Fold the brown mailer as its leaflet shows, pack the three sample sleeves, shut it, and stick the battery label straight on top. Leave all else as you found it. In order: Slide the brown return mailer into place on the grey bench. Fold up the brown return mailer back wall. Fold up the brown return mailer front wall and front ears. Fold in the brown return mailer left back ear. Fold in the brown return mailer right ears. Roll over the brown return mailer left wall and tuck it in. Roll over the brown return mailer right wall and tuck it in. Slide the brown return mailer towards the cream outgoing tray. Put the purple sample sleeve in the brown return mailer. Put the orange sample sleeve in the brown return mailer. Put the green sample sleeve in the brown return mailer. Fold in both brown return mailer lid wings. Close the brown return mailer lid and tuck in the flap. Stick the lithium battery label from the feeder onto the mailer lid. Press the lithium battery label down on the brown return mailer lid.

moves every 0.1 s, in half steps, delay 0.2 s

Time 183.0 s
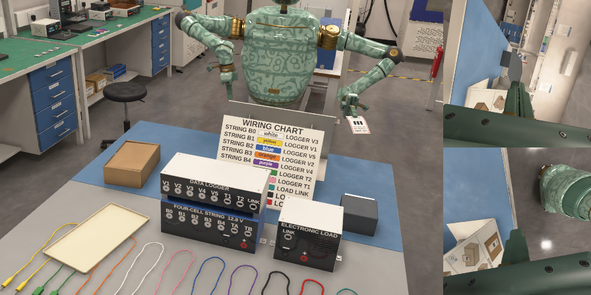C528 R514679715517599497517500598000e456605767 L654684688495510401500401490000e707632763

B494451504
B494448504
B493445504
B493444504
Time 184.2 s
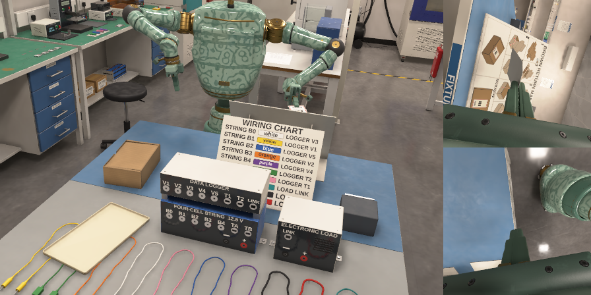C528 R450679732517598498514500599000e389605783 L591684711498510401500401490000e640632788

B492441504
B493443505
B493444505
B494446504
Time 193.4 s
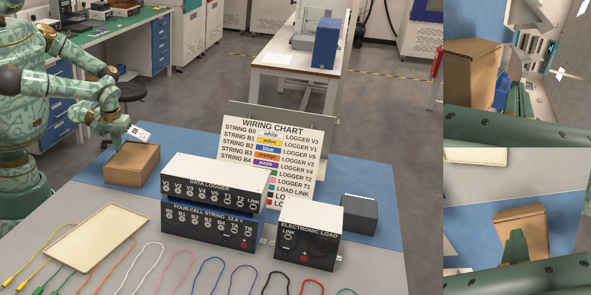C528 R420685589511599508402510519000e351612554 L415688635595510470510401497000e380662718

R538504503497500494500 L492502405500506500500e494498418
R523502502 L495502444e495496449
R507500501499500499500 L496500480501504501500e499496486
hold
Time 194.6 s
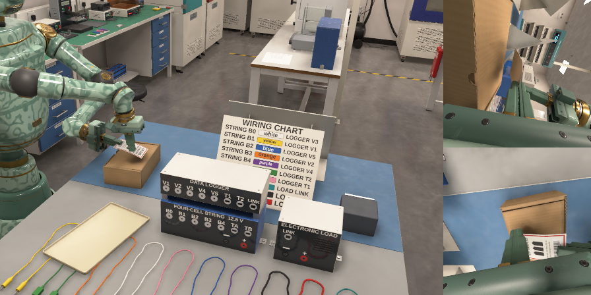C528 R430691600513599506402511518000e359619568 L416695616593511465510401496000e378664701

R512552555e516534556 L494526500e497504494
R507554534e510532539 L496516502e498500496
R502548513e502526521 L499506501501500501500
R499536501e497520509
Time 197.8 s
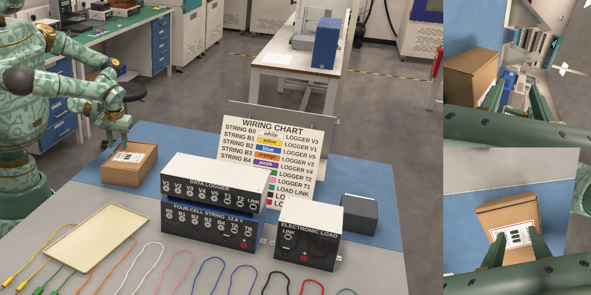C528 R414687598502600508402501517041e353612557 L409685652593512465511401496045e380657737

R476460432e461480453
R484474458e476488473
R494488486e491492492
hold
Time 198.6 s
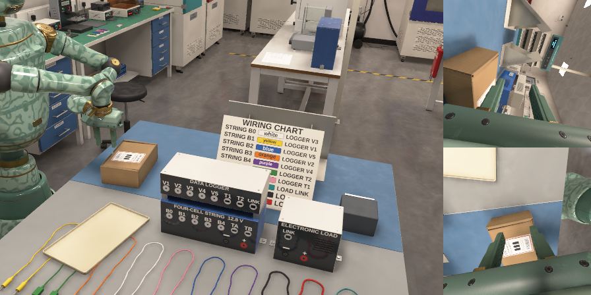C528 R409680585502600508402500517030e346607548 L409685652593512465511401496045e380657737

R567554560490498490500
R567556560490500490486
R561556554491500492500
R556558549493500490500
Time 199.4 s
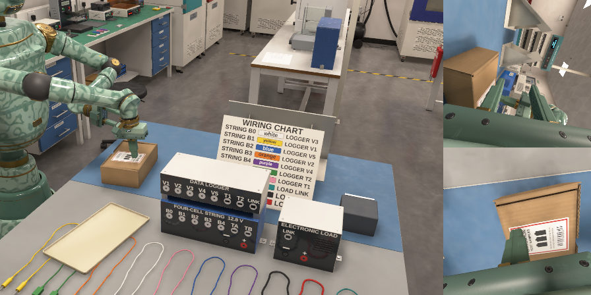C528 R431705604509600499402509516000e362626578 L409685652593512465512401496045e380657737

R500516500
R499510499
R494478492501500501500
R485442481506500503518
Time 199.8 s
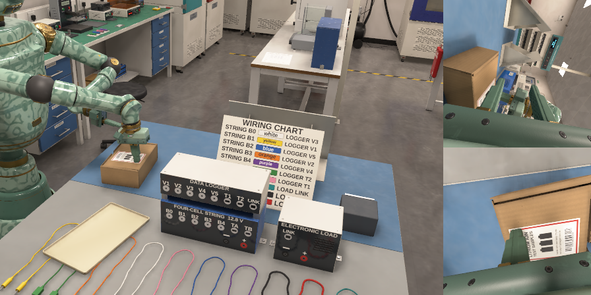C528 R431706604511599498402511516000e362627579 L409685652593512465511401496045e380657737

R475420463509500503500
R461422448512498505534
R455428437514498508500e460452417
R453434430517500508516
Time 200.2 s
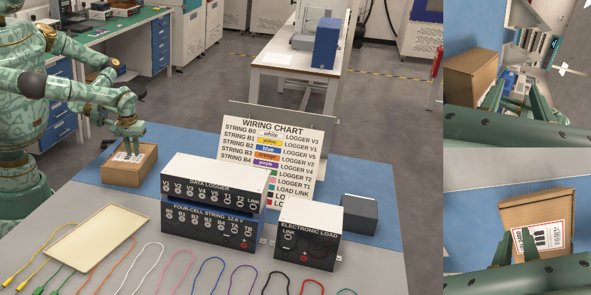C528 R425690596508600505402507516034e358618566 L409685652593512465511401496045e380657737

R452434428517500508500
R454438432516498506500
R470460459510498507500
hold
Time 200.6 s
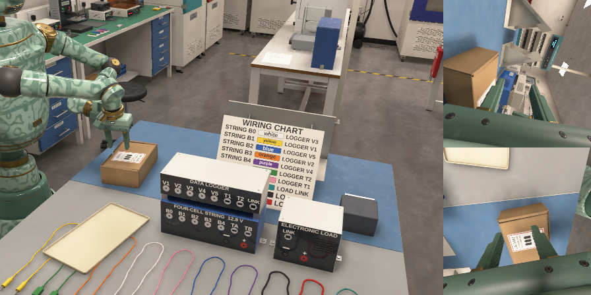C528 R417679583505599516401502516050e348611550 L409685652593512465511401496045e380657737

R499498499
R499500501500500500500
hold
hold
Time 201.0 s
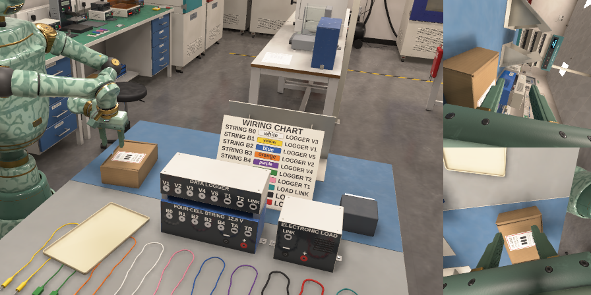C528 R416677581503598517401500516050e346611548 L409685652593512465511401496045e380657737

hold
hold
hold
R499498499
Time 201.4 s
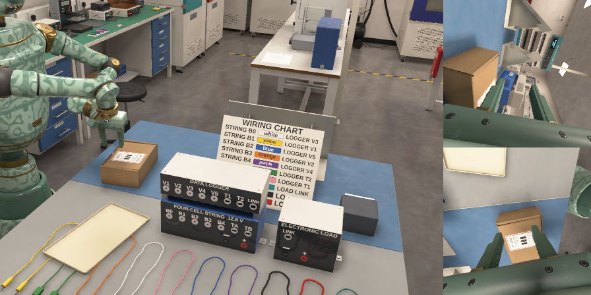C528 R416677581503598517401500516050e346611548 L409685652593512465511401496045e380657737

hold
hold
hold
hold
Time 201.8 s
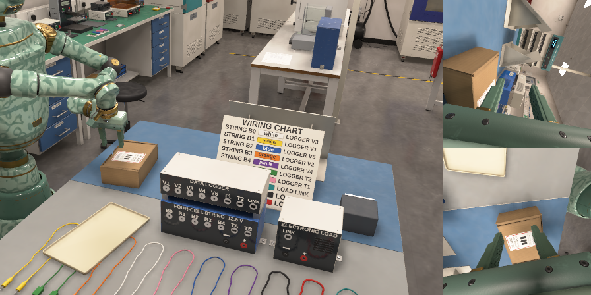C528 R416677581503598517401500516050e346611548 L409685652593512465511401496045e380657737

hold
hold
hold
hold
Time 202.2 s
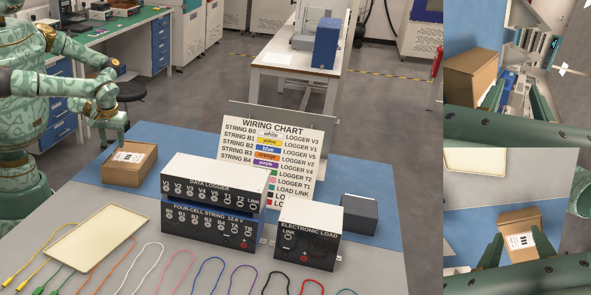C528 R416677581503598517401500516050e346611548 L409685652593512465511401496045e380657737

done
